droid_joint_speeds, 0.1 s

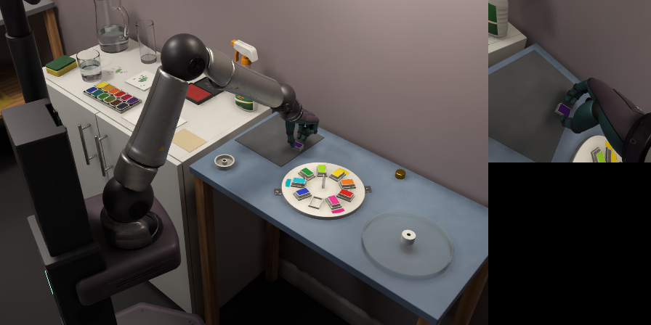R joints -5 30 3 97 22 18 -33, 613 115 33, 0 0 -100, 93 37 0, 31, tips 15 24 124, 24 69 125, 7 70 125, -10 40 66, -22 39 60. Torso joints 529. Base. Camera -180 -966 1006, 39 68 -62, 87 -50 0

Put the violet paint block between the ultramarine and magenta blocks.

[0.02, 0.03, 0.03, 0.01, 0.01, -0.04, -0.02, 0.70, -0.001, 0.021, 0.000, 0.000, -0.023, -0.002, 0.000, -0.025, 0.000, 0.000, 0.000, 0.000, 0.000, 0.000, 0.000, 0.000, 0.000, 0.000, 0.00]
